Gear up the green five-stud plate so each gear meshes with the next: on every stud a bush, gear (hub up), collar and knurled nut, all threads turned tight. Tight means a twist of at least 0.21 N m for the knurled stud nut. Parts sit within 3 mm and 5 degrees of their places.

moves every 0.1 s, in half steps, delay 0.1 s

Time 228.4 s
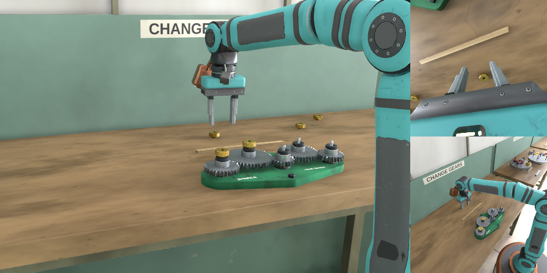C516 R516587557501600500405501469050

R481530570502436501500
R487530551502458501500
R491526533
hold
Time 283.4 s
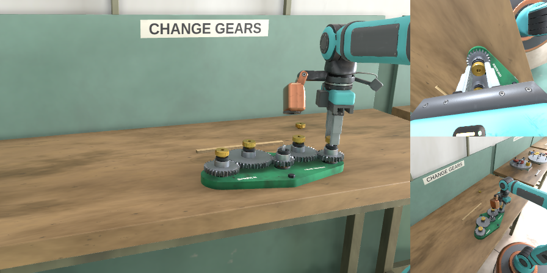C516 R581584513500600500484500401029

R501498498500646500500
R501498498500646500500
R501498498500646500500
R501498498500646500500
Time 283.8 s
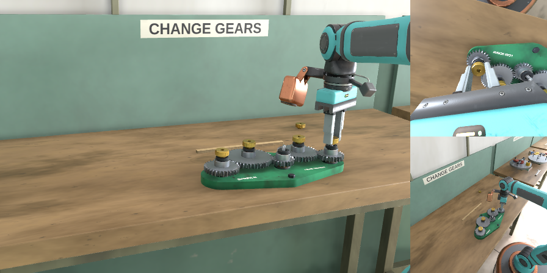C516 R581584513500600500424500435029

R501498498500646500500
R501498498500646500500
R501498498500646500500
R501498498500646500500
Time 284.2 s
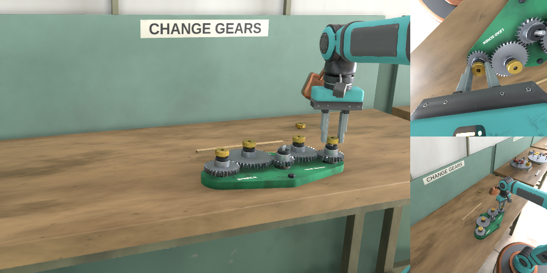C516 R581584513500600500402500520029

R501498498500646500500
R501498498500646500500
R501498498500646500500
R501498498500646500500
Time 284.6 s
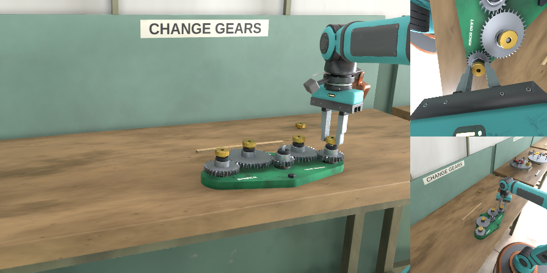C516 R581584513500600500447500585029

R501498498500646500500
R501498498500646500500
R501498498500646500500
R501498498500646500500
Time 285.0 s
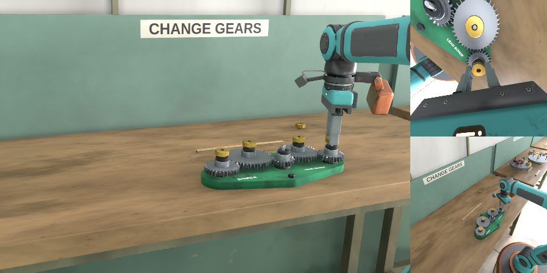C516 R581584513500600500514500599029

R501498498500646500500
R501498498500646500500
R501498498500626500500
R501498498500584500500
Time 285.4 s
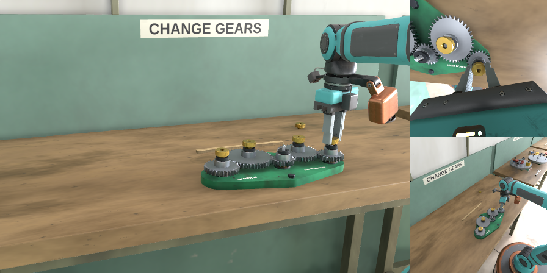C516 R581584513500600500581500559029

R501498498500538500512
R501498498500500500500
R501498498500464500500
R501498498500422500500
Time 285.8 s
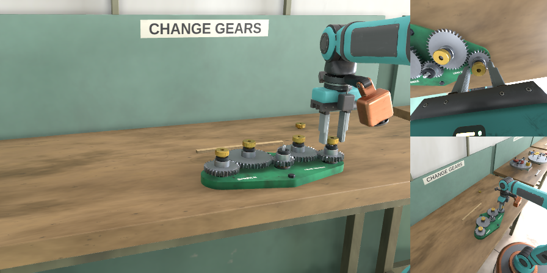C516 R581584513500600500591500542041

R501498498500388500500
R501498498500366500500
R501498498500358500500
R501498498500356500500
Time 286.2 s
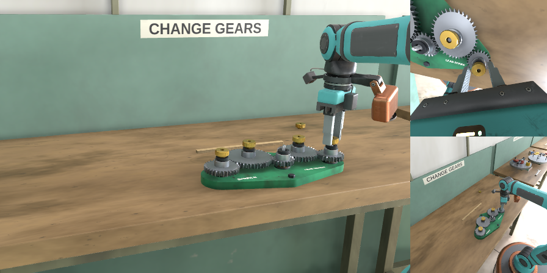C516 R581584513500600499546501589041

R501498496500354500500
R501498496502354501500
R501498498502354501500
R501498498502354501500
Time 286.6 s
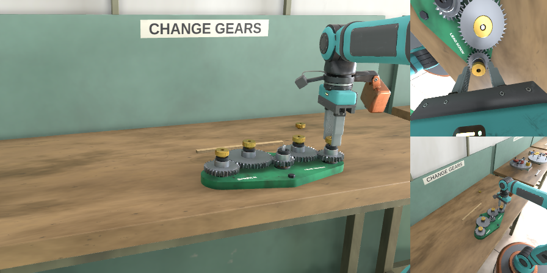C516 R581584513500600499477501597041

R503498499502354501500
R503498499500354500500
R501498498500354500500
R501498498500354500500
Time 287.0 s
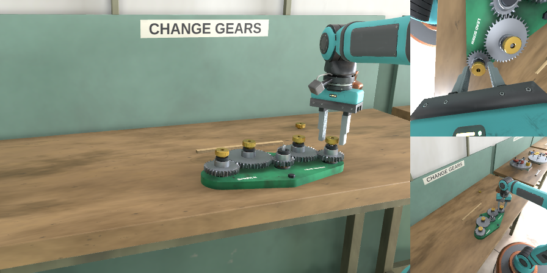C516 R581584513500600500414500551041

R501498498502354501500
R501498498502354501500
R501498498500354500500
R501498498500354500500
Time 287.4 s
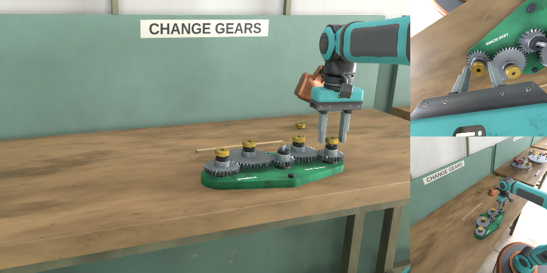C516 R581584513500600500404500473041

R501498498500354500500
R501498498499354502500
R501498496499354502500
R501498498500354500500
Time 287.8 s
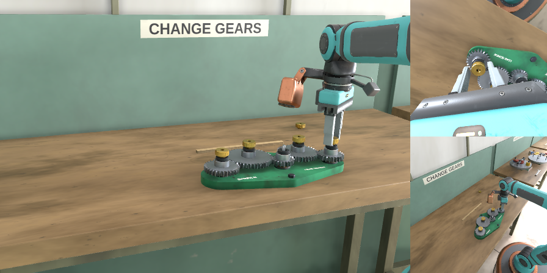C516 R581584513500600500462500408041

R501498498500354500500
R501498498500354500500
R503498499498354499500
R503498499498354499500
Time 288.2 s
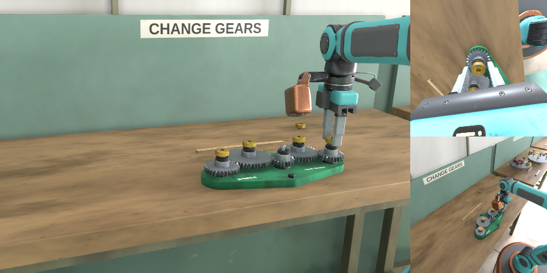C516 R581584513500600500531501405041

R501498498500354500500
R501498498500354500500
R501498498500358500500
R501498498500390500500
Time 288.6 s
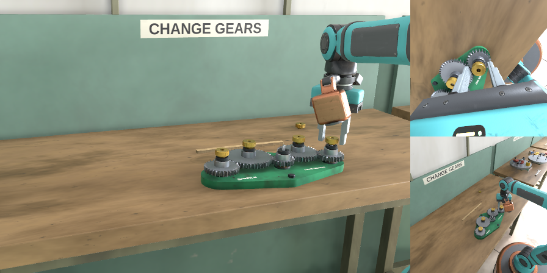C516 R581584513500600500590500456041

R501500498500434500500
hold
hold
hold
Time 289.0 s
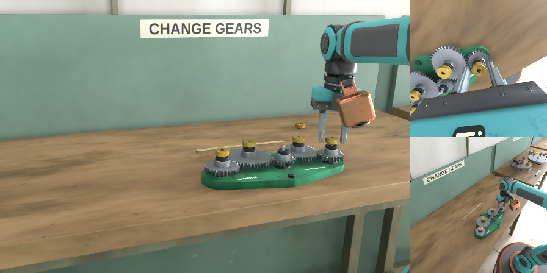C516 R581584513500600500600500493041

hold
R501498498500512500460
R501498498500528500500
R501498498500564500500
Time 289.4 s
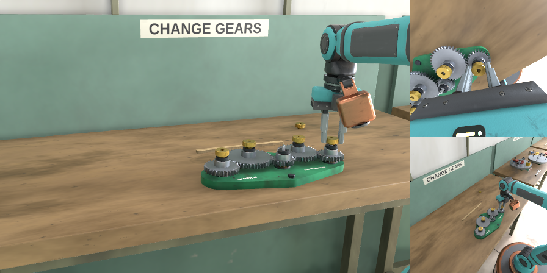C516 R581584513500600500600500490029

R501498498500600500500
R501498498500628500500
R501498498500640500500
R501498498500644500500
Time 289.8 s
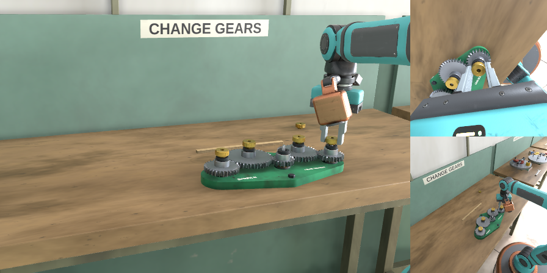C516 R581584513500600500575500433029

R501498498500646500500
R501498498500646500500
R501498498500646500500
R501498498500646500500
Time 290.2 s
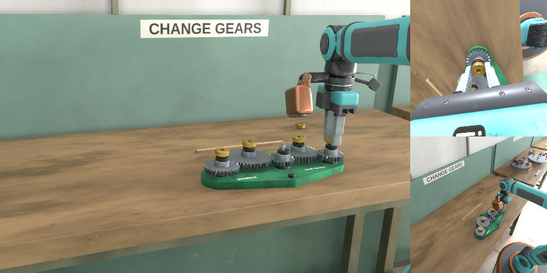C516 R581584513500600500504500400029

R501498498500646500500
R501498498500646500500
R501498498500646500500
R501498498500646500500
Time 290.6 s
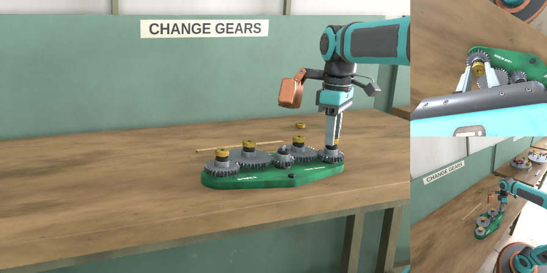C516 R581584513500600500431500428029

R501498498500646500500
R501498498500646500500
R501498498500646500500
R501498498500646500500
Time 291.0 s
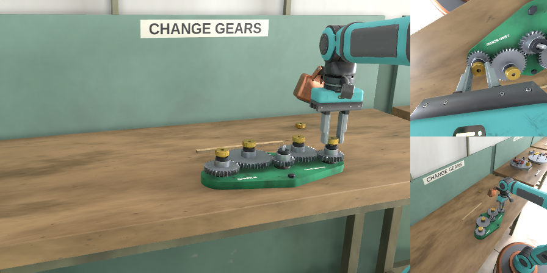C516 R581584513500600500400500490029

R501498498500646500500
R501498498500646500500
R501498498500646500500
R501498498500646500500
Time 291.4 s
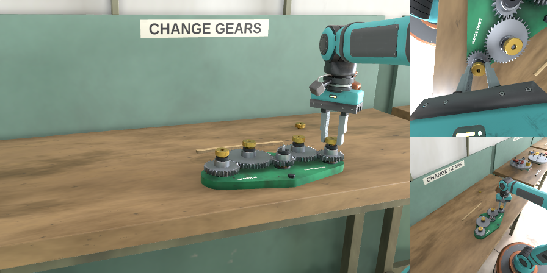C516 R581584513500600500424500565029

R501498498500646500500
R501498498500646500500
R501498498500646500500
R501498498500646500500
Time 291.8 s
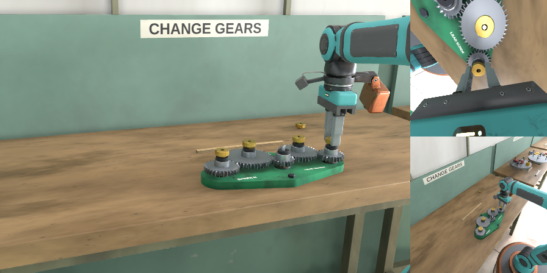C516 R581584513500600500494500600029

R501498498500646500500
R501498498500648500500
R501498498500648500500
R501498498500626500500
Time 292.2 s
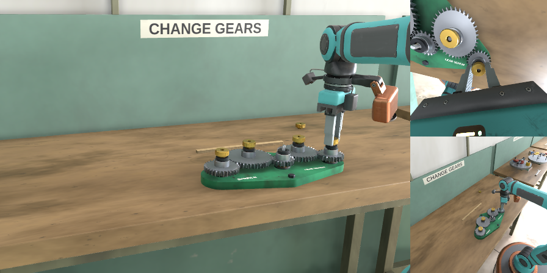C516 R581585513500600500568500573029

R501498498500584500500
R501498498500538500512
R501498498500500500500
R501498498500464500500
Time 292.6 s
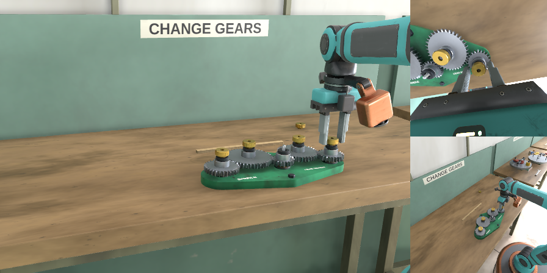C516 R581585513500600500593500537041

R501498498500422500500
R501496498500388500500
R501496498500366500500
R501498498500358500500
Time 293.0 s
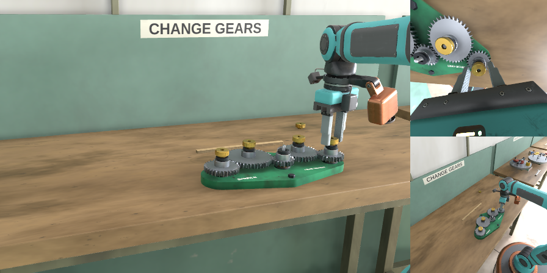C516 R581584513500600499563501578041

R501498498502354501500
R501498498502354501500
R501498498502354501500
R501498498500354500500
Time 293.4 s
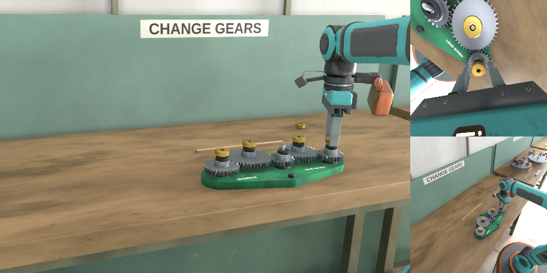C516 R581584513500600499498501600041

R501498498500354500500
R501498498502354501500
R501498496502354501500
R501498496502354501500
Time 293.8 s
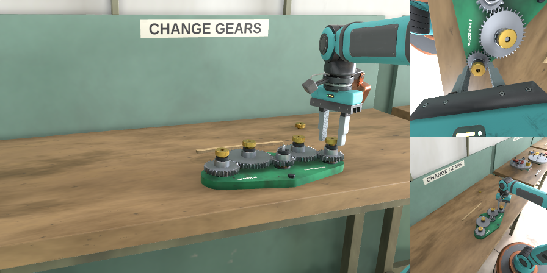C516 R581584513500600499426500567041

R503498497500354500500
R503498499500354500500
R501498498500354500500
R501498498500354500500
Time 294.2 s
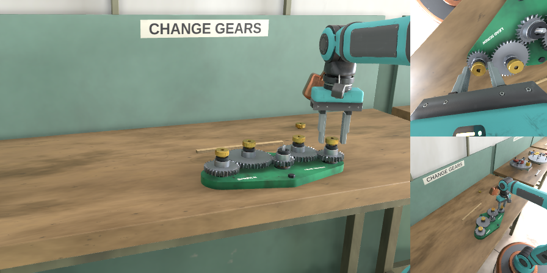C516 R581584513501600500401501483041

R501498498499354502500
R501498498499354502500
R501498498499354502500
R501498498500354500500
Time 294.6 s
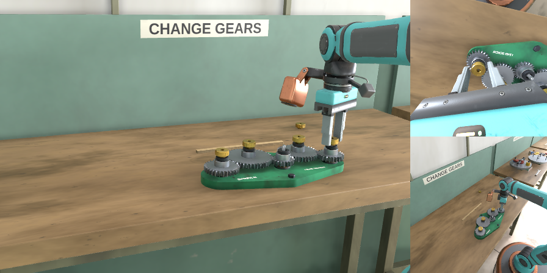C516 R581584513500600500444500417041

R501498498500354500500
R501498498500354500500
R501498498500354500500
R501498498500354500500
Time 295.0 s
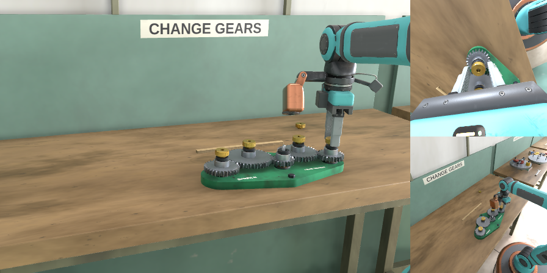C516 R581584513500600500511500401041

R501498498500354500500
R501498498500354500500
R503498499498354499500
R503498499498358499500
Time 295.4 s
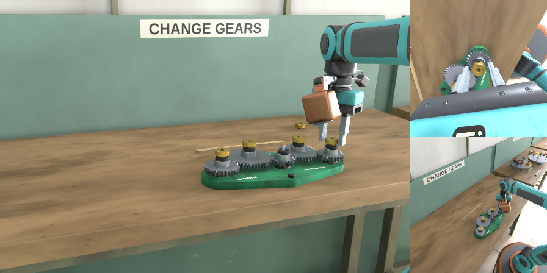C516 R581584513500600501579501439041

R501498498498392499500
R501498498500434500500
hold
hold
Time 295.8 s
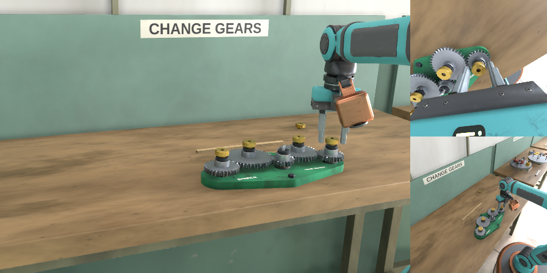C516 R581584513500600500600500491041

hold
hold
R501498498500512500460
R501498498500528500500
R501498498500564500500
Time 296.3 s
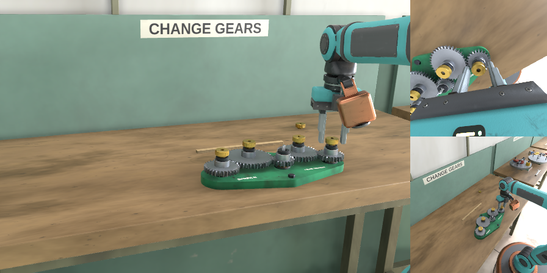C516 R581584513500600500600500490030

R501498498500600500500
R501498498500628500500
R501498498500640500500
R501498498500644500500
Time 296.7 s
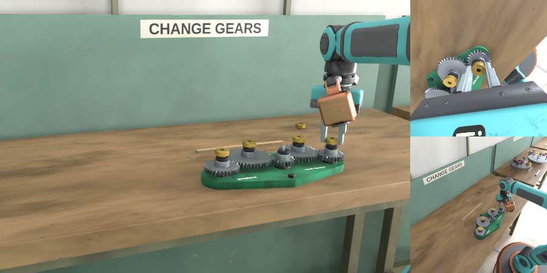C516 R581584513500600500581500441029

R501498498500646500500
R501498498500646500500
R501498498500646500500
R501498498500646500500
